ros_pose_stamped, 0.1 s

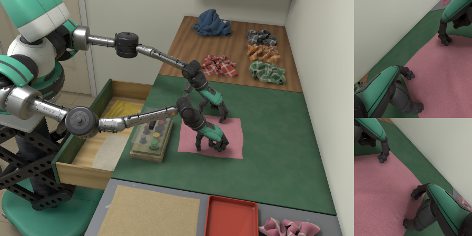R 767 -123 855, 0 0 -100, 97 24 0, 62, tips 15 8 124, 23 86 126, 7 84 125, -10 40 61, -21 40 55. L 763 70 855, 1 0 -100, -99 17 -1, 71, tips 15 -4 124, 24 -89 125, 6 -92 125, -10 -40 66, -21 -39 60. Base. Camera 734 -998 1643, -8 79 -60, 99 14 5
right_pose: {position: {x: 0.7672, y: -0.1227, z: 0.8549}, orientation: {x: -0.615, y: -0.788, z: -0.001, w: 0.001}}
right_gripper: {position: 0.0618}
right_thumb: {thumb_x: 0.0150, thumb_y: 0.0084, thumb_z: 0.1244}
right_index: {index_x: 0.0234, index_y: 0.0860, index_z: 0.1256}
right_middle: {middle_x: 0.0065, middle_y: 0.0843, middle_z: 0.1246}
right_ring: {ring_x: -0.0095, ring_y: 0.0404, ring_z: 0.0606}
right_little: {little_x: -0.0211, little_y: 0.0397, little_z: 0.0546}
left_pose: {position: {x: 0.7627, y: 0.0696, z: 0.8549}, orientation: {x: -0.645, y: 0.764, z: -0.001, w: 0.003}}
left_gripper: {position: 0.0713}
left_thumb: {thumb_x: 0.0149, thumb_y: -0.0038, thumb_z: 0.1243}
left_index: {index_x: 0.0237, index_y: -0.0886, index_z: 0.1253}
left_middle: {middle_x: 0.0062, middle_y: -0.0917, middle_z: 0.1252}
left_ring: {ring_x: -0.0102, ring_y: -0.0398, ring_z: 0.0664}
left_little: {little_x: -0.0210, little_y: -0.0388, little_z: 0.0597}
base: {forward: 0.0000, left: 0.0000, turn_left: 0.000}

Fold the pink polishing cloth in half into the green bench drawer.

right_pose: {position: {x: 0.7680, y: -0.1226, z: 0.8526}, orientation: {x: -0.615, y: -0.788, z: -0.001, w: 0.001}}
right_gripper: {position: 0.0198}
right_thumb: {thumb_x: 0.0170, thumb_y: 0.0384, thumb_z: 0.1204}
right_index: {index_x: 0.0224, index_y: 0.0700, index_z: 0.1246}
right_middle: {middle_x: 0.0055, middle_y: 0.0703, middle_z: 0.1226}
right_ring: {ring_x: -0.0096, ring_y: 0.0414, ring_z: 0.0593}
right_little: {little_x: -0.0211, little_y: 0.0407, little_z: 0.0526}
left_pose: {position: {x: 0.7627, y: 0.0695, z: 0.8532}, orientation: {x: -0.645, y: 0.764, z: 0.001, w: 0.001}}
left_gripper: {position: 0.0622}
left_thumb: {thumb_x: 0.0149, thumb_y: -0.0088, thumb_z: 0.1243}
left_index: {index_x: 0.0237, index_y: -0.0836, index_z: 0.1253}
left_middle: {middle_x: 0.0062, middle_y: -0.0871, middle_z: 0.1253}
left_ring: {ring_x: -0.0104, ring_y: -0.0401, ring_z: 0.0655}
left_little: {little_x: -0.0207, little_y: -0.0387, little_z: 0.0598}
base: {forward: -0.0002, left: -0.0002, turn_left: 0.000}
